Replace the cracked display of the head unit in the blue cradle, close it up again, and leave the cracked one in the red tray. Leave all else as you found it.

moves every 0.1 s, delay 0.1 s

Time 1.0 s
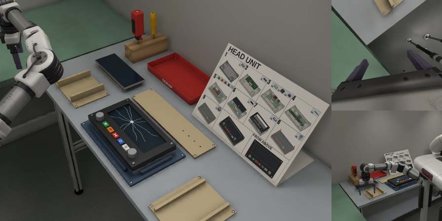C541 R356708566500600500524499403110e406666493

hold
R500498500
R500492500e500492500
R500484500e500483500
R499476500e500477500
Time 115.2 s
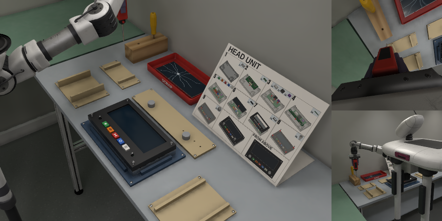C541 R452677611500600501535501406042e447641524

R450503473500520501500
R450503472499521501500
R450502473499521501500
R450502473500520501500
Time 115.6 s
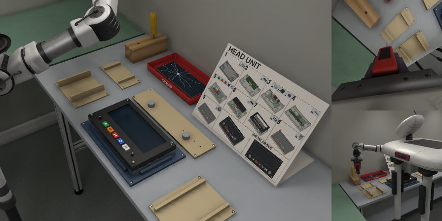C541 R431678600500600501507501400042e450639514

R450502473500520501500
R450502473499520501500e500497495
R450503473499520501500e500499499
R450503473500520501500e500502503
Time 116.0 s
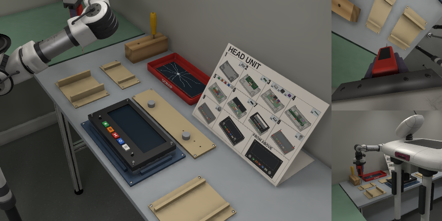C541 R411679589500600501478501402042e449635509

R450502473500521500500e499501506
R450502473500520501500e496497509
R450503474499520501500e495498515
R450503473499520501500e495504522
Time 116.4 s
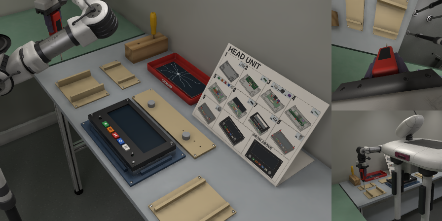C541 R390681579500600501452501413042e449634511

R451504474500520501500e492503525
R454506475500520500500e490500526
R459513478499519500500e490502527
R466523482499517501500e492511528
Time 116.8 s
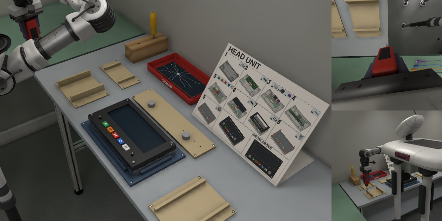C541 R370683568501600501429501430042e446634520

R475536487500511501500e496522527
R484547491e498524522
R492554496
R498556499
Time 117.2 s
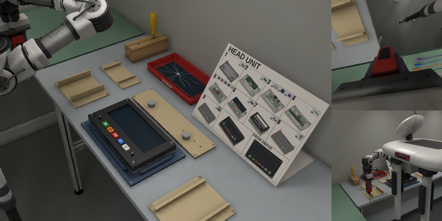C541 R359700562500600500418500442042e443643533

R500555500
R502552501
R504543503
R506531505
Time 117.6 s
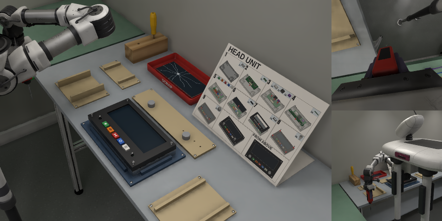C541 R359723562500600500418500442042e444652536

R505516504
hold
hold
hold
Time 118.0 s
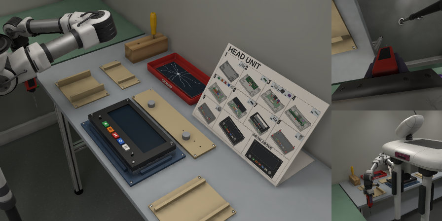C541 R360729564500600500418500442042e445654536

R504499503
R508499506
R510499507
R509499506
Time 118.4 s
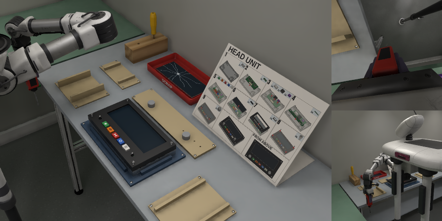C541 R363729565500600500418500442042e446654534

R506499504
hold
hold
hold
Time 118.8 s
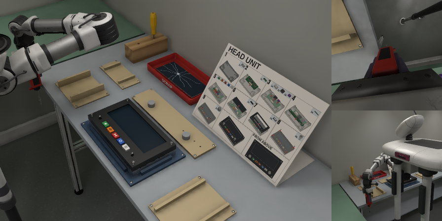C541 R365729566500600500418500442042e447654533

R491492494
R484484488e492495510
R485470489
R491459493
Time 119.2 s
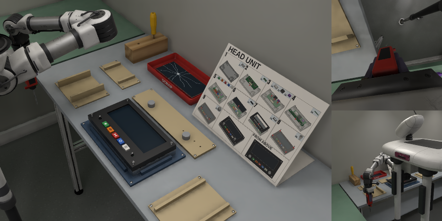C541 R360723563500600501418500442042e445652535

R495450496
R496447497
R496445498
R498445498
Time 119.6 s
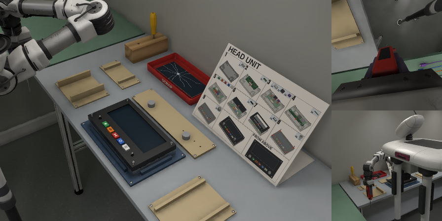C541 R358702562500600501418500442042e443642532

R503449495
R511456491e505491483
R523467483
R534478475
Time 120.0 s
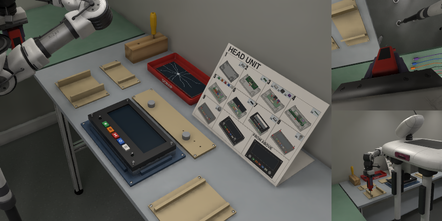C541 R361685559500600501418500442042e444637528

R541489469
R543495467e524518439
R544499467e518514429
R544499467e510507418
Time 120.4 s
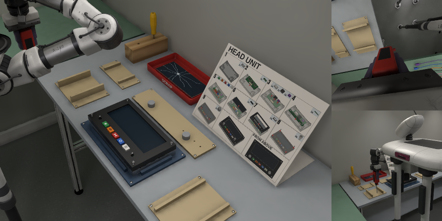C541 R380681545500600501418500442042e455644500

R545499467e500502408
R545499467e489500405
R545499467e479501407
R544499467e470502413
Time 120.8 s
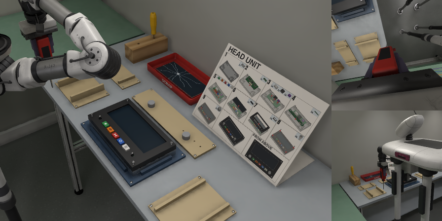C541 R398680531500600501418500442042e451646462

R544499467e462502419
R545499467e455499428
R545499467e451496437
R545499468e449491447
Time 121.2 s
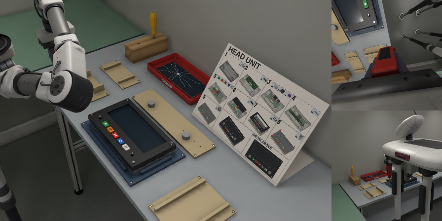C541 R413680518499600501418500442042e439647438

R544499468e451489458
R541500470e458491469
R532505477e469493480
R522509485e483499489
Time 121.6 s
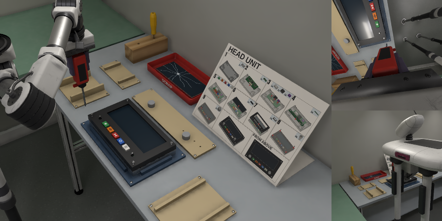C541 R430681505499600501418500442042e419644420

R512507492e493502495
Re498502498
hold
hold
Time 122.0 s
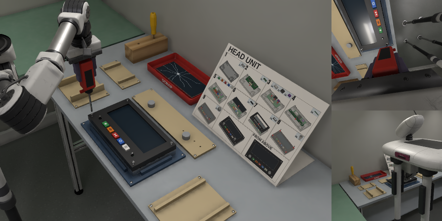C541 R434683502500600500418500442042e415644416

R500502501
R499506501
R499510501
R499511500
R500511500
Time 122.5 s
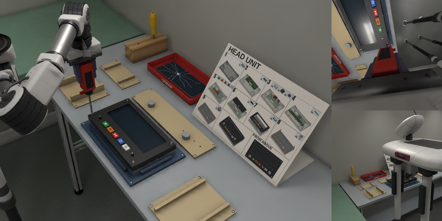C541 R434686503500600500418500442042e415645416

R500512500
hold
R501510500
R501509500
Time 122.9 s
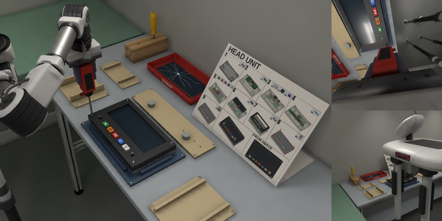C541 R434687503500600501418500442042e415646416

R501508500
hold
R500507500
hold
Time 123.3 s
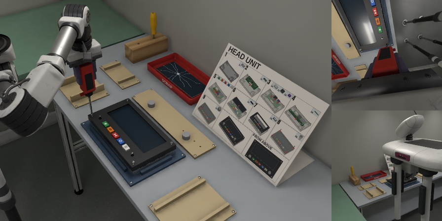C541 R434687503499600501418500442042e415646416

hold
R501507500
hold
R501507500
